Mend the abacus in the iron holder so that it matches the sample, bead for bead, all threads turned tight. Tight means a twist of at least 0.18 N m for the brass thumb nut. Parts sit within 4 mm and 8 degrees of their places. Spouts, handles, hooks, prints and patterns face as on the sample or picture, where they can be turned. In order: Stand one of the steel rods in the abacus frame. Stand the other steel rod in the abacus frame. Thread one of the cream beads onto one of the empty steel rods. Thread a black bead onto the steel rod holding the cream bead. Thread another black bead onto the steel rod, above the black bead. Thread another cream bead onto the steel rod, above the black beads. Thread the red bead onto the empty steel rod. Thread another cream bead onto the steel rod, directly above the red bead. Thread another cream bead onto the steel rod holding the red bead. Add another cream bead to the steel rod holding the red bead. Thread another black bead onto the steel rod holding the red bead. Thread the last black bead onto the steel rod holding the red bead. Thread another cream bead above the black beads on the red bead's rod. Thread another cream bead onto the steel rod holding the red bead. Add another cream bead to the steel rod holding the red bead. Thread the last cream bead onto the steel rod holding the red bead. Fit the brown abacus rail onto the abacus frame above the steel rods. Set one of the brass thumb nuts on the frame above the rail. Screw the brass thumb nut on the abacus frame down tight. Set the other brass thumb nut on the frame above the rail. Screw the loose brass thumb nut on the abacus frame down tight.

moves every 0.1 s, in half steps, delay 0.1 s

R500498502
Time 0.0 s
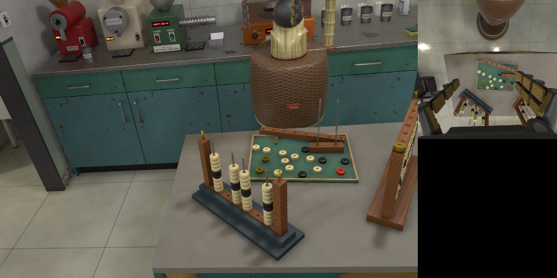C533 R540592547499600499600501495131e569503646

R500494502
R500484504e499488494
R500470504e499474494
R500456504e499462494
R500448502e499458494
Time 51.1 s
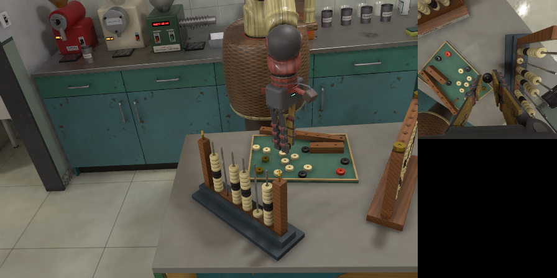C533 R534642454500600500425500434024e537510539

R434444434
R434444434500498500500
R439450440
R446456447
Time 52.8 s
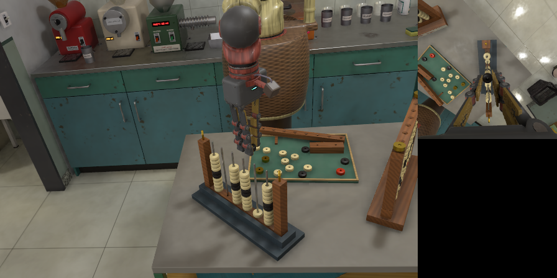C533 R512625432500600500425500434024e528520532

R504520498
R509540495
R508548497
R504534498
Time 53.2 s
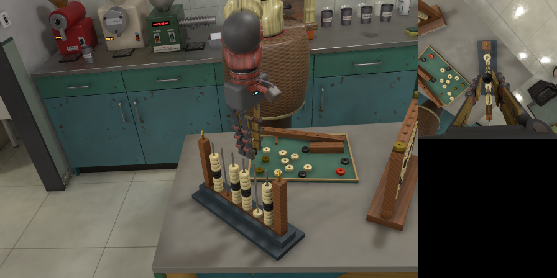C533 R513630431500600501425501434024e528525529

R502524504
R499520506
R500534504
R500556504
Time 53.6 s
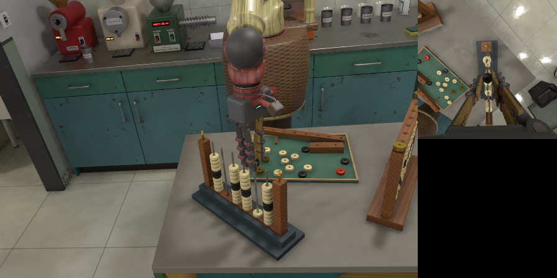C533 R513636431500600500425500434024e528527528

R500576502
R500584502
R500586502
R502580504
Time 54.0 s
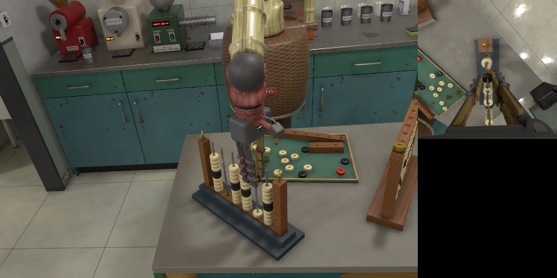C533 R513651431500600501425501434024e528535525

R502562504
R499542506498500500510
R500518504
hold
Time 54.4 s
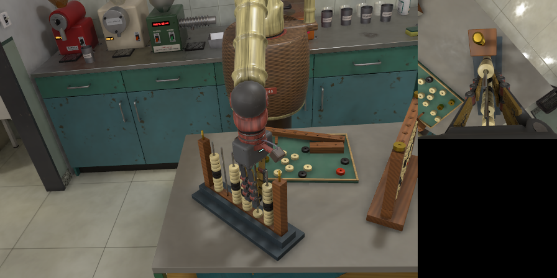C533 R513666431501600500425501434024e527544523

hold
hold
hold
hold
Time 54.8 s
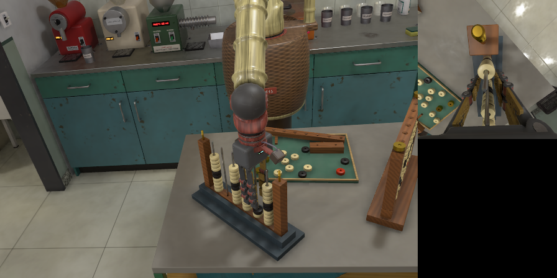C533 R514666431501600500425500434034e527544523

hold
R500464502
R500430502
R500396502
R499388506
